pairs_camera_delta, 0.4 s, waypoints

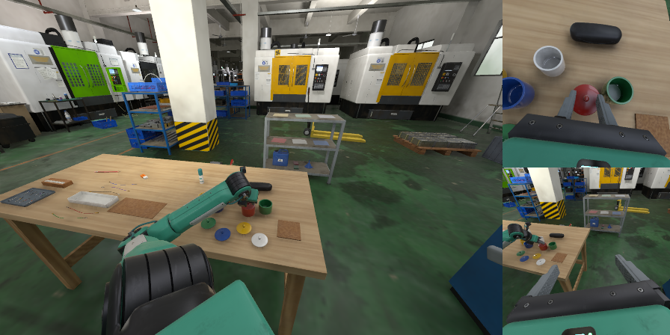R 408 113 237, -8 -11 99, 98 -18 6, 110. L -15 155 768, 14 46 88, 97 11 -21, 39. Camera 566, 0 -89 -46

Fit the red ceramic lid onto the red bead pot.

R: position x=+0 y=+0 z=+0 rotation rx=+0.1 ry=+0.0 rz=+0.0 | L: position x=-5 y=-38 z=-43 rotation rx=+0.1 ry=+0.0 rz=+0.0
